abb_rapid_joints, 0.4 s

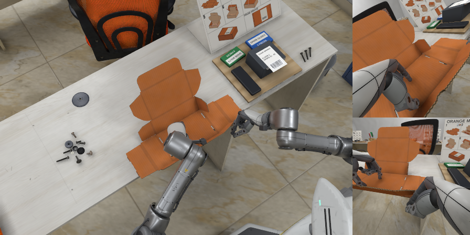R joints 18 42 -33 135 31 -75 77, 532 -133 18, -2 55 -84, 100 -7 -7, 0, tips 17 43 134, 19 55 136, 7 47 74, -11 45 66. L joints 38 27 -38 117 33 -90 47, 605 57 20, -10 -14 -98, -95 31 6, 33, tips 13 -18 134, 16 -85 135, 7 -47 81, -11 -44 72. Torso joints 575. Base. Camera 120 372 1302, 41 -24 -88, -52 -86 -1
T_ROB_R: MoveAbsJ [18.3,42.3,-32.7,135.1,30.9,-74.7,77.4], vmax, fine, tool0;
T_ROB_R: g_MoveTo 0.0;
T_ROB_R: Set_thumb [17.2,42.8,134.4];
T_ROB_R: Set_index [19.0,55.5,135.7];
T_ROB_R: Set_middle [6.8,47.2,74.2];
T_ROB_R: Set_ring [-10.9,44.8,66.0];
T_ROB_L: MoveAbsJ [37.8,26.5,-37.9,116.8,33.0,-90.3,47.4], vmax, fine, tool0;
T_ROB_L: g_MoveTo 32.6;
T_ROB_L: Set_thumb [13.2,-17.6,133.8];
T_ROB_L: Set_index [16.2,-85.4,135.4];
T_ROB_L: Set_middle [6.6,-47.2,80.6];
T_ROB_L: Set_ring [-10.8,-43.7,71.6];
Set_torso [575.4];
Set_base [0.0,0.0,0.0];

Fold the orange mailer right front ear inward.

T_ROB_R: MoveAbsJ [25.0,40.8,-32.5,130.0,34.5,-77.0,77.7], vmax, fine, tool0;
T_ROB_R: g_MoveTo 0.4;
T_ROB_R: Set_thumb [18.2,46.8,132.4];
T_ROB_R: Set_index [19.5,51.9,134.5];
T_ROB_R: Set_middle [6.8,47.4,74.6];
T_ROB_R: Set_ring [-10.9,44.8,65.5];
T_ROB_L: MoveAbsJ [37.8,26.3,-38.2,115.6,33.8,-90.5,47.1], vmax, fine, tool0;
T_ROB_L: g_MoveTo 36.1;
T_ROB_L: Set_thumb [13.6,-17.6,133.9];
T_ROB_L: Set_index [15.7,-93.3,136.2];
T_ROB_L: Set_middle [6.6,-47.3,80.6];
T_ROB_L: Set_ring [-10.1,-43.1,71.7];
Set_base [-0.1,-0.1,0.0];
